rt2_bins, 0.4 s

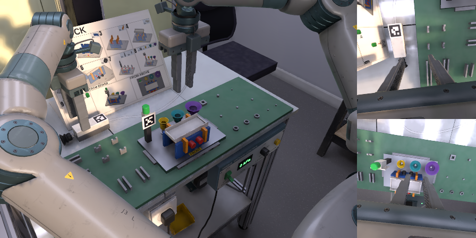R 579 -14 1046, 0 0 -100, 1 -100 0, 33. L 694 261 975, -1 0 -100, -100 -8 1, 62. Base. Camera 60 400 1485, 60 -46 -65, -60 -80 2

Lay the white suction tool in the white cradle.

0 121 54 127 129 127 128 190 157 104 103 128 128 128 132 128 128 128
